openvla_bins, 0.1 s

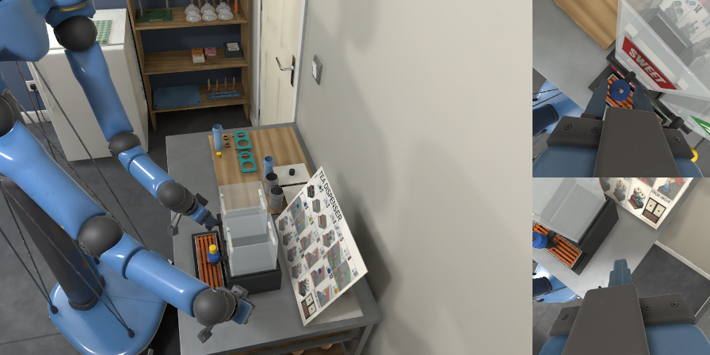R -54 335 1078, 29 26 92, 84 40 -37, 0. L -190 132 1327, 32 38 87, 71 51 -49, 44. Base. Camera 1194, 3 -72 -70

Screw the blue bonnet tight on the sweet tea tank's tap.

128 128 128 128 128 128 0 128 128 128 128 109 107 79 128 128 128
